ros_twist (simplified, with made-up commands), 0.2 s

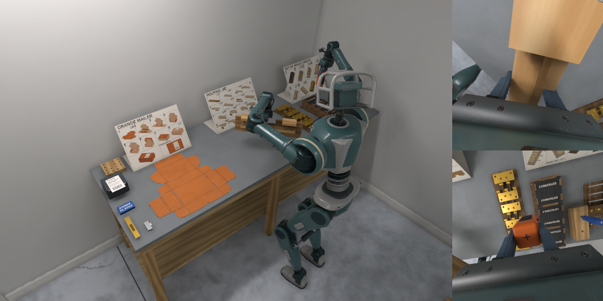R 479 -624 359, 20 -3 -98, -11 -99 0, 42. L 498 -41 194, 0 1 -100, 56 -83 -1, 58. Base. Camera -451 1207 1278, 56 -54 -64, -70 -71 -2

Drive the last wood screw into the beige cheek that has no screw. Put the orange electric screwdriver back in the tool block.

right_twist: {linear: {x: 0.000, y: 0.000, z: 0.000}, angular: {x: 0.00, y: 0.00, z: 0.00}}
right_gripper: {position: 0.032}
left_twist: {linear: {x: 0.000, y: 0.000, z: 0.000}, angular: {x: 0.00, y: 0.00, z: 0.00}}
left_gripper: {position: 0.018}
cmd_vel: {linear: {x: 0.000, y: -0.022}, angular: {z: -0.03}}
